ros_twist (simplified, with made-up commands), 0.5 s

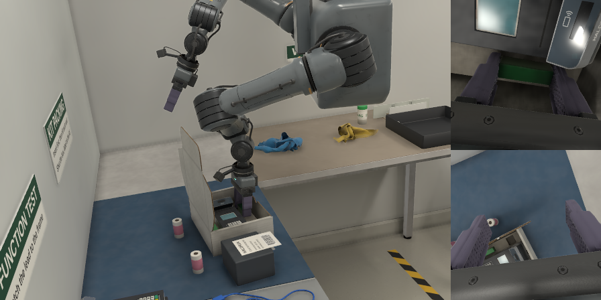R 509 -150 391, 50 0 -87, 0 -100 0, 91. L 312 -57 39, 8 3 -100, 31 -95 0, 60. Base. Camera 311 1341 797, 3 -93 -37, -100 1 -10

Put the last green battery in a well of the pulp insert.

right_twist: {linear: {x: 0.000, y: 0.000, z: 0.000}, angular: {x: 0.00, y: 0.00, z: 0.00}}
right_gripper: {position: 0.091}
left_twist: {linear: {x: 0.000, y: 0.000, z: -0.002}, angular: {x: 0.00, y: 0.00, z: 0.00}}
left_gripper: {position: 0.070}
cmd_vel: {linear: {x: 0.000, y: 0.000}, angular: {z: 0.000}}
